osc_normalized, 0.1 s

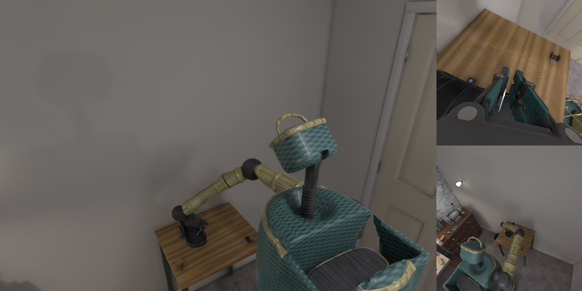R 765 125 127, 16 -62 -77, -97 -25 0, 12. Camera -470 522 1313, 82 -35 -45, -42 -91 -5

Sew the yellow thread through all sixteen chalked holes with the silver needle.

[0.000, 0.000, 0.000, 0.000, 0.000, 0.000, 1.00]
